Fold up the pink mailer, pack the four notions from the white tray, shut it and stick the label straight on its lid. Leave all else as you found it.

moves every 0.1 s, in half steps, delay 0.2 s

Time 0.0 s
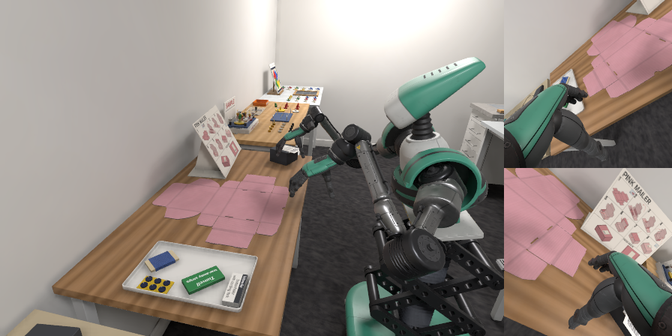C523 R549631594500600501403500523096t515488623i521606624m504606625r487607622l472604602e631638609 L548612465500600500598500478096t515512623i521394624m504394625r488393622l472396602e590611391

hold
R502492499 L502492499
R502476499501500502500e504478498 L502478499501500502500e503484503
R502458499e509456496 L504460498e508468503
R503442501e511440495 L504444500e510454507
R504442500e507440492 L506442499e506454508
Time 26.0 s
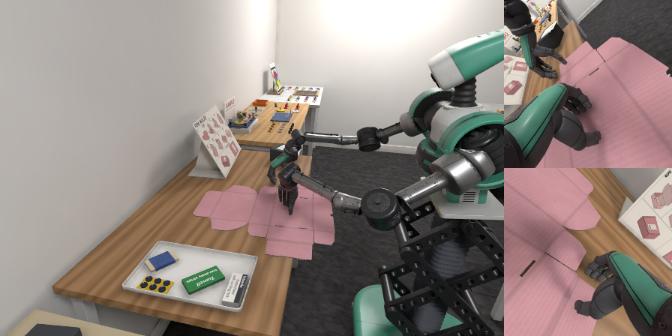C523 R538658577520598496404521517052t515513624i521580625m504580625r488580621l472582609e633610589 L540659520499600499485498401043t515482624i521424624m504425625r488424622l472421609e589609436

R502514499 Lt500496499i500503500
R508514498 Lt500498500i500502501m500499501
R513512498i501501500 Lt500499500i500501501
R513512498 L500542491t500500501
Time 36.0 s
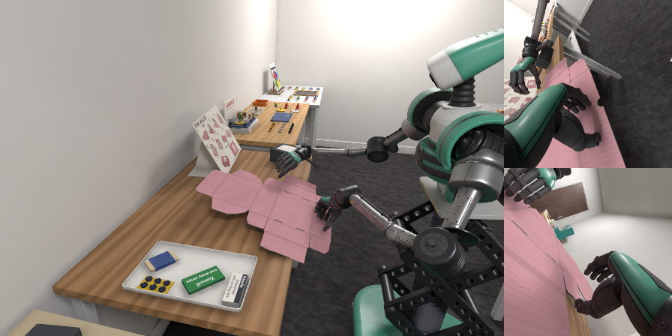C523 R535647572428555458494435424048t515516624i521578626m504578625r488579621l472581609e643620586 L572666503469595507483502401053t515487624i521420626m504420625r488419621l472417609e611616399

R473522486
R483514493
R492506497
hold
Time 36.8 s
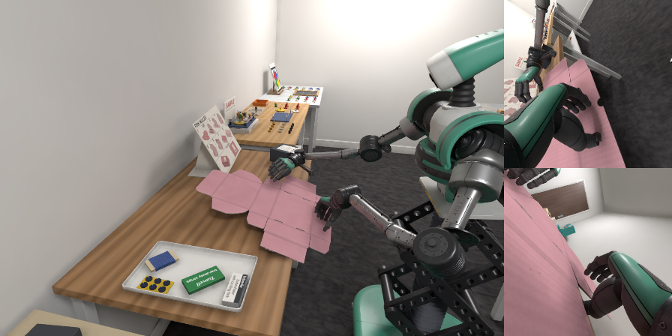C523 R529652569427554458495435425045t515517624i521577626m504576625r488577621l472579609e636618581 L572666503469595507483502401053t515487624i521420626m504420625r488419621l472417609e611616399

Rt500504500i500494500m500495500r500495500l500496500
Rt499504500i500494500m500495500r500495500l501496500
Rt499504500i500494500m500495500r500495500l501495500
Rt500504500i500494500m500495500r500495500l500495500
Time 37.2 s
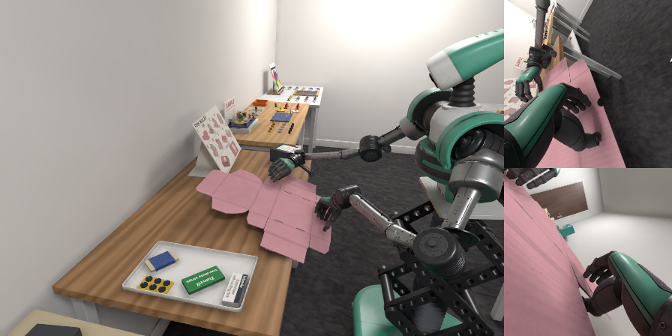C523 R529652569427554458495434425034t516521624i521570626m504570625r488572621l472575609e635618581 L572666503469595507483502401052t515487624i521420626m504420625r488419621l472417609e611616399

Rt500505500i500494500m500495500r500495500l500496500
Rt500505500i500494500m500495500r500495500l500495500
Rt500505500i500494500m500495500r500495500l500494500
Rt500500499i500497500m500495500r500495500
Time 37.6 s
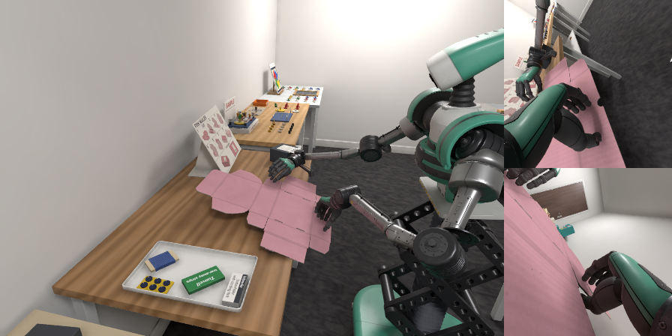C523 R529652569427554458495434425022t515526625i521563626m504564625r488566621l472569609e635618581 L572666503469595507483502401052t515487624i521420626m504420625r488419621l472417609e611616399

Rt500499500i500499499m500495500r500495500l500494500
Rm500495500r500495500l500494500
Rm500495500r500495500l500494500
Rm500495500r500495500l500494500
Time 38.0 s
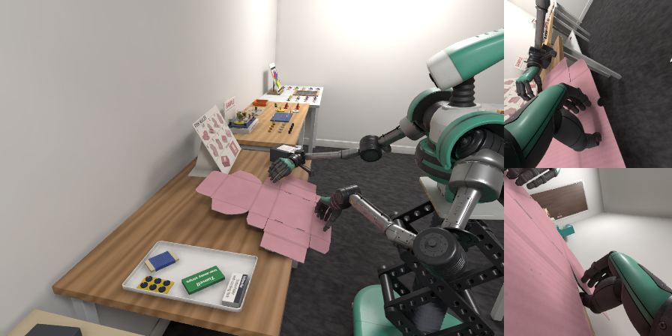C523 R529652569427554458495434425017t515528624i522560626m504558625r488560621l472563610e635618581 L572666503469595507483502401052t515487624i521420626m504420625r488419621l472417609e611616399

Rt500508498i499497499m500499499r500496500l500495500
Rt502520494i499491497m500497498r500497500
Rt503531488i499485494m501494495
Rt504530488i499482493m501491495
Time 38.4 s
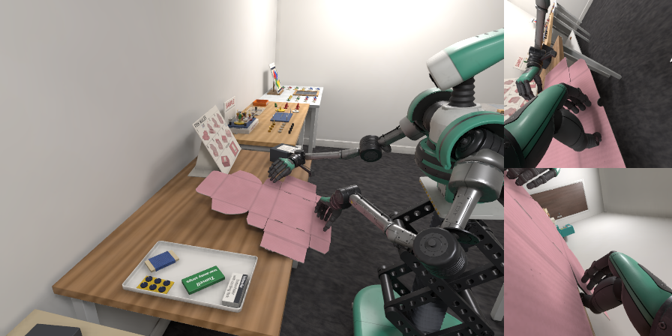C523 R529652569427554458495434425012t515529624i521559625m504554625r488553622l472555610e635618581 L572666503469595507483502401052t515487624i521420626m504420625r488419621l472417609e611616399

Rt502522491i499481492m501489494r500499500
Rl500499500 Lt500499501
Rt502521491i499481492m500488495r500498500l500498500
Rt502522490m500488495r500498500
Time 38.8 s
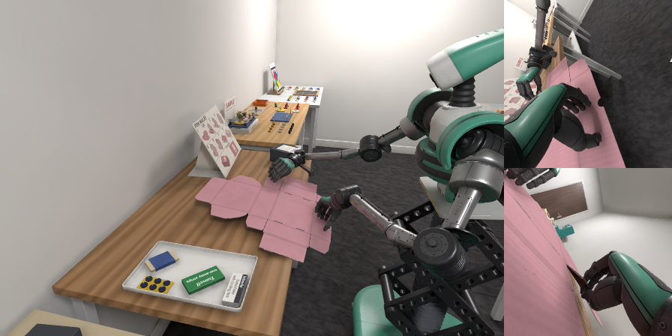C523 R529652569427553458495434425001t516540622i521557625m505553624r488552622l472554610e635618581 L572665503469595508483502401053t515487624i521420626m504420625r488419621l472417609e611616399

Ri498481492r500498500l501498500
hold
R500506500502500495500 L497500499499500494500t501498499m499499500
R497512499502500486500t498525489i492481491m500495497 L496492500496500482500t501500499i500501500
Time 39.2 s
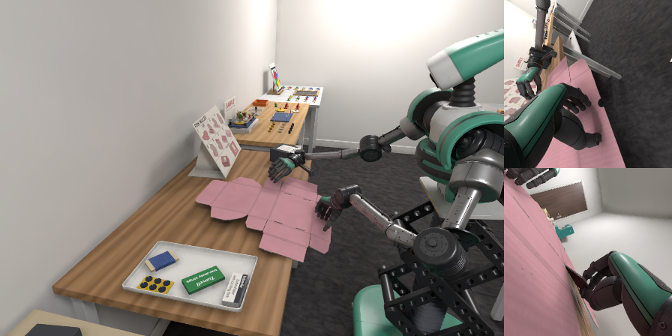C523 R529651569427553458495434425000t518538622i525556625m504550624r488550622l472552610e635618581 L572665503469595507483502401053t515487625i521420626m504420625r488419621l472417609e611616399

R495514498501500479500 L494484501492500473500t501495499i500503500m500501500
R492514497499500480500t499526489i494480491m501493497r500499500 L493480499490502469500t501491499i500505499m500502500
R490512498499500479500i502483493m502491496r500498500l500498500 L493478499492502469500t500493499i500504499m500501500
R490512498499500479500 L493478499493500470500t499503500i500498500m500498501
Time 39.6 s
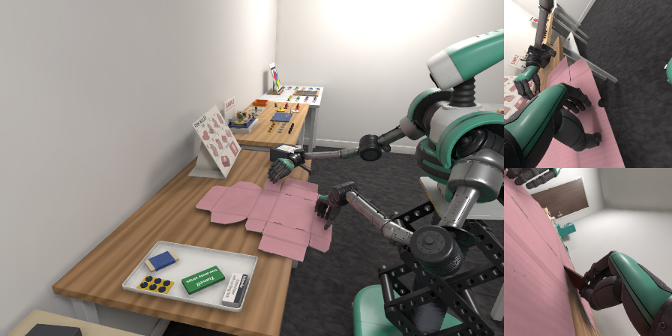C523 R528653569432560458489435425000t517539623i517552624m503549624r488549622l473551610e634616581 L572663503481598504483501401050t515485624i521421626m504421625r488419621l472417609e607615402

R495510498500500482500t497526488 L485468505493500477500i500497501m500498501e466488527
L468452511494500487500
Rt495528486i496486492 L444450522t500501500i500501500m500502500r500502500l500502500
L420470532t500499500
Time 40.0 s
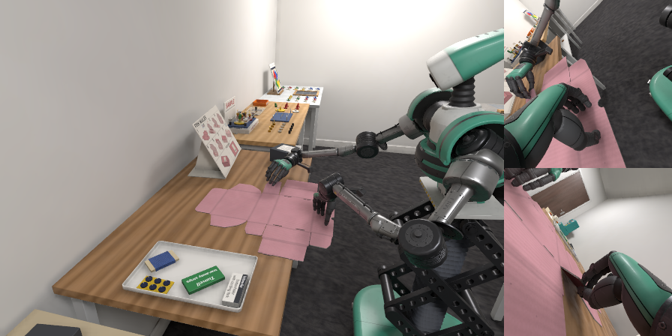C523 R527655569439566457481435426000t521537624i524551624m506549624r488547622l473549610e630613581 L570657503499600500483500402050t515485624i521421626m504420625r488419621l472417609e600613407

R499508498 L406488536498500501500t500498500m500501500r500503500l500503500
L400496536496500502500t501493500i500503500m500501500
Rt494528487i498486494 L408504535496500502500t500498500i500502500m500502500
L422518531t500495500i500503500r500501500l500501500
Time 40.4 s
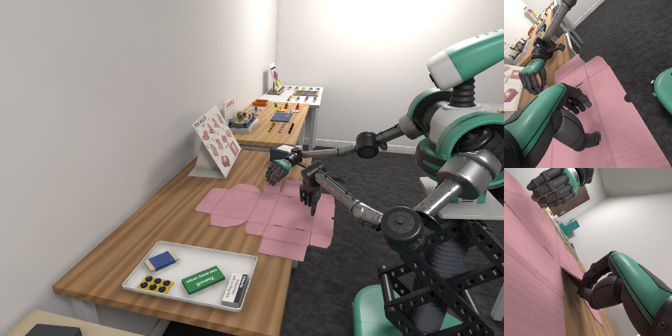C523 R527655569439566457481435426000t520537623i522551624m507550625r488547622l473549610e630614581 L554652509500600498483498402048t515485624i521422625m504421625r488422622l472420609e592610421

L447530519t500501500i500501500
L473536508499500503500
L492536502t500502500i500499500
L498530501
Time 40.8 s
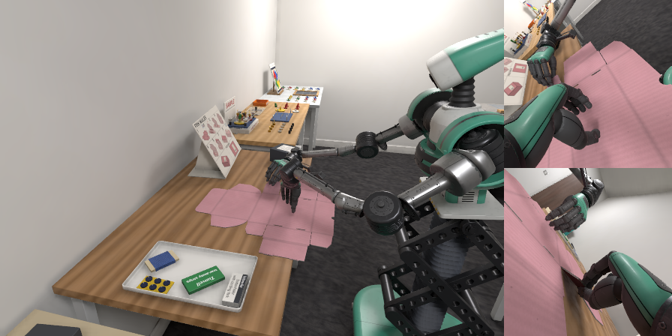C523 R527655569439566457481435426000t519537623i521552624m507550625r488547622l473549610e630614581 L541655514500600497483497402042t515481624i521425625m504423625r488423622l472421609e589609432

Rt494527487i499485493m498489494 L500520500
hold
hold
Rt494528487i493487494
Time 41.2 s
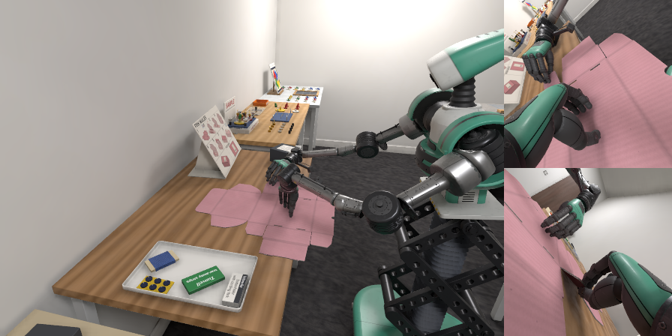C523 R527655569439566457481435426000t518537623i525552625m503549624r488547622l473549610e630613581 L540659515499600497483497402043t515483624i521426625m504425625r488423622l472421609e589610432

Li500497501
Ri494486493 L499516498
Ri498483492m503489494 L499520498
L501526497i500496501m500498501
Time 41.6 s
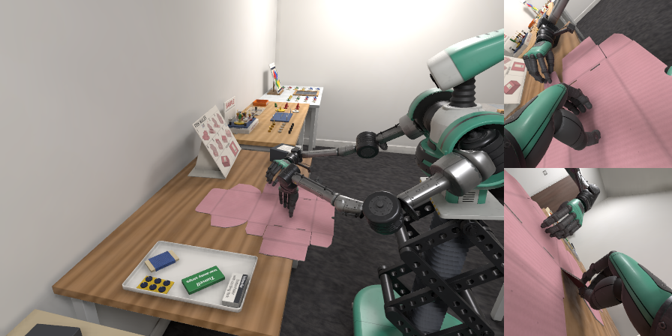C523 R527655568440567456481435427000t517538623i522553625m502549624r488547622l473549610e630614581 L540659515499600498483498402043t515483624i521426625m504425625r488423622l472421609e589610432

L500532496
L500536496i500495501
Rt496527488m499488494 Li500494501m501497501
hold
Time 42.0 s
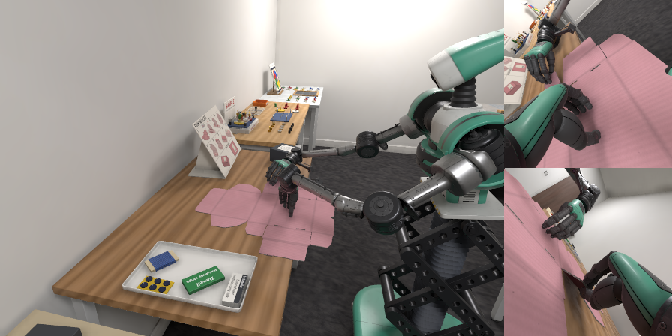C523 R528655568440567456481435426000t515538623i520552625m506551625r488547622l473549610e630613581 L540659515499600499483499402042t515483624i521426625m504425625r488423622l472421609e589610432

Li500493501
L500536496i499492501m500496501
hold
R494502501508500494500 Li499492502
R493486490522496485500 L500540496i499491502m500496502
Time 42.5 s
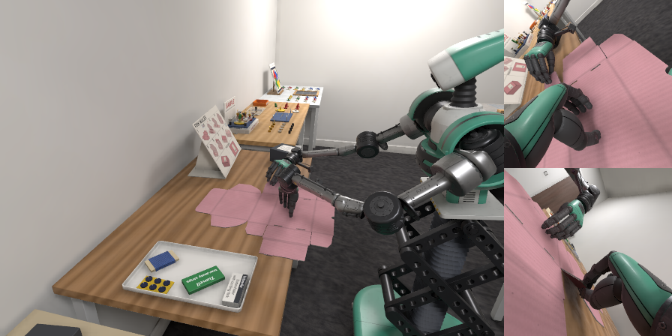C523 R528655568440567456481435426000t515537624i520551624m508551626r488547622l473549610e630613581 L540659515499600499483499402042t515483624i521426625m504425625r488423622l472421609e589610432

R490474478535494477500t497527487i500485493m497487493e515486533 Lt499500501m500495502
R488470470542492471500 Li499490502
R484472466542492471500i500485492m498487492r501495498 L500542496i499489502
R481476460540494472500t500527488i502484492
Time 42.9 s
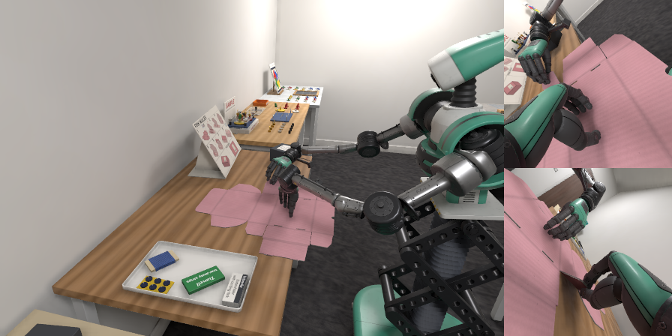C523 R527652566446576464478446418000t514537624i519551624m507551626r488547622l473549610e632613584 L540659515499600499482499402043t515483624i521427625m504425625r488423622l472421609e589610432

R479480457540496472500i500486493r501494497 Li499488501
R479488457541498474500t501529487i497493496m502491495 Li499487501
R483492459542500476500 Li499486501
R491492467543502479500t502531486i495496498
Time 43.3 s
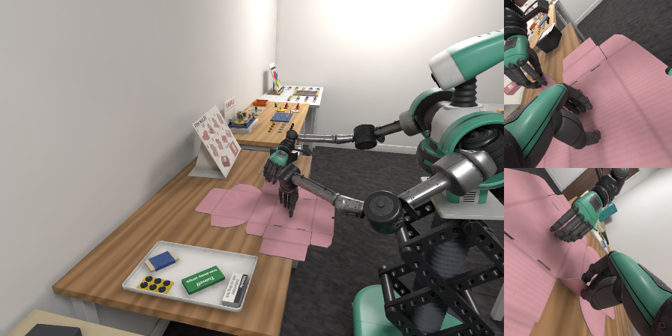C523 R525648557467594490474480405000t512535624i525548623m502548624r488547621l473549610e624603584 L540659515499600499482499402043t515483625i521427625m504424625r488423622l472421609e589610432

R501490475541506483500t503530486i497493496 Li500485501
R518486482527510487500i498491496 Lt499499500m500495501
R530486488514514491500t504529486 L500542496i500484500
R540490490500514496500 Lt499500499i499484500
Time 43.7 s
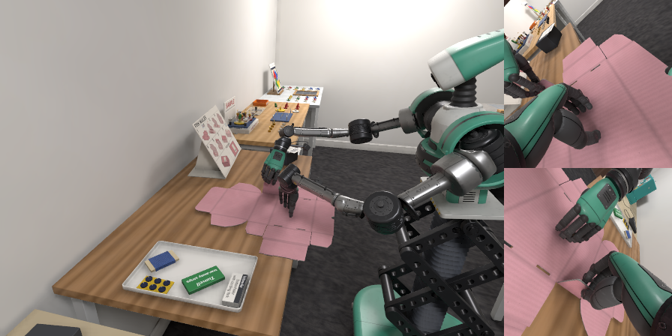C523 R526647552479596518472512405000t512536624i521549623m502549625r487548622l473549610e620598583 L540659515499600499482499402043t515483625i521427625m504424625r488423622l472421609e589610432

R543496488493512499500t505530486 L500540496i499484500m499496501
R548504488489512501500i499492496m503491494 L498540496494498501500i499485501
R547512487488512499500t507531486e545518538 Li499489501
R544522486488514499500 Lt500496500i499500501m499500501
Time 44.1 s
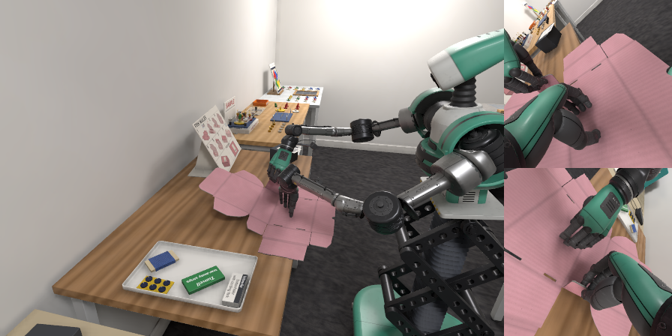C523 R533644550481596522465514407000t511536624i521548623m502548625r487548621l473549610e625600588 L541659515500600499482499402045t515482624i522422625m505422625r488423622l472421609e589610432

R541532485487516500500t509531486m498492495 Lt500491499i499505500m500502500
R538542486485518501500r502493497 Lt501486498i499508499m500504499
R531544492485516501500t511531486l500499499 Lt501487498
R517536499i499493497m501493497 Lt501490499
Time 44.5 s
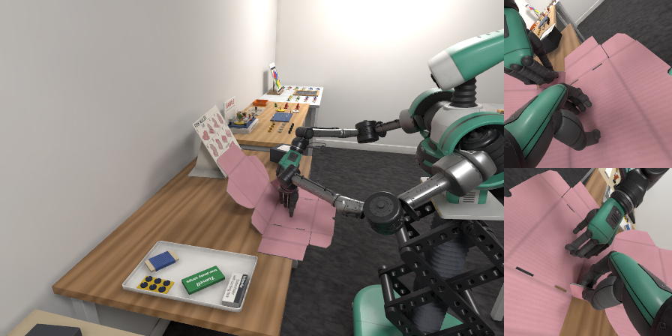C523 R541645547480596517457507410000t509536624i521548623m506548624r487549622l473549610e633603594 L541659515500600500482500402045t515482624i522422625m504422625r488423622l472421609e589610432

R504528505 L496540491t500499500i499505500m500501500
Rt513531486r501493496l499498499 L495542489t499503501i499503501m500500501
Lt499505501
R499524507497504495500t514531486i499492496l498498500 Lt499507501i499502501m500499501
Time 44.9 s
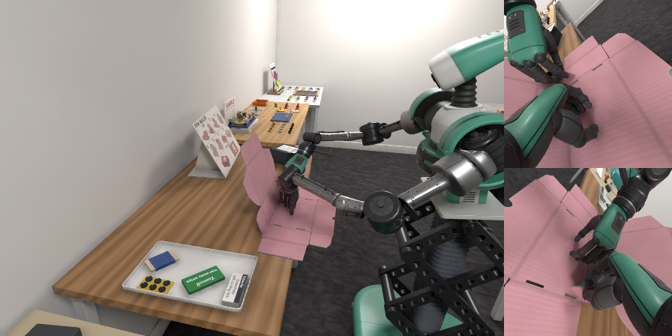C523 R545648545478597513451501413000t509536624i521548623m502548624r487549622l473550609e639606597 L541659516499600500482499402033t516472623i522424624m504425624r488423622l472421609e589610433

R499530507 L497544488i499501501
R503540507497506495500 Lt499507501
R504548509t514531485 Lt499507502
R505550511497506495500 L494544487t500508502i500500501
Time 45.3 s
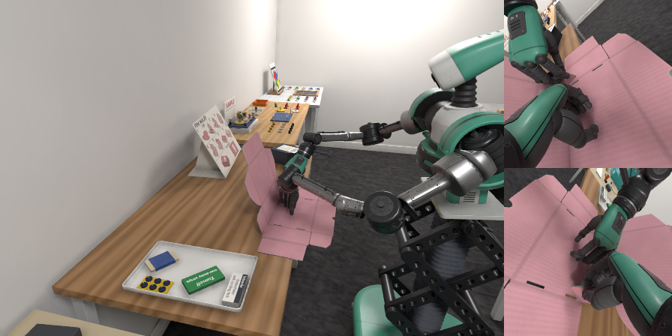C523 R546648545478597513451501413000t510536624i521548623m502548624r487549621l472550610e639606597 L541659516499600500482500402033t516473623i521425624m504426624r488423622l472421609e590610433

R502550513496506495500 Lm500498501
R500550513t510528486i498489494l499499499
R498540514498506496500
Rt503529486i498487494r502496499l502499500
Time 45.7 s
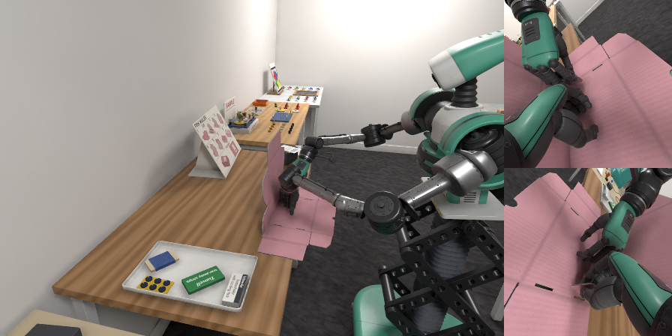C523 R548653544479597512449500414000t515538623i522550624m502549624r487548621l471549609e641608597 L541659516499600500483500402033t516473623i521424624m504426624r488423622l472421609e590610433

L494546487
hold
hold
R495542513499502494500t504527487i500488494m503492497r501495498l501499499 L495548489
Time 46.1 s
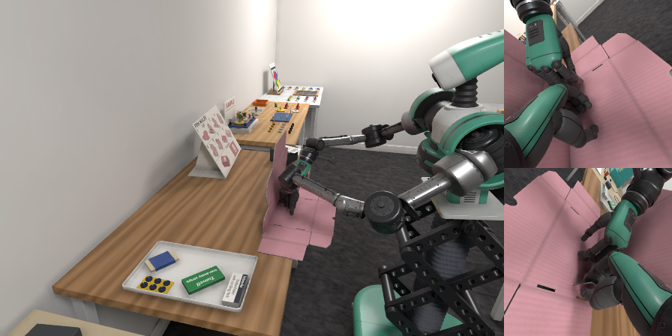C523 R548654544478597512448499415000t515538623i520550624m502550624r487549622l472549610e642609597 L541659516499600500483500402033t516473623i521424624m504426624r488423622l472421609e590610433

R495546513t504525489m503493497r501496498
R496546515t504524490i500490495
R495546513t504523490
Rt503522491i499491496r500497498
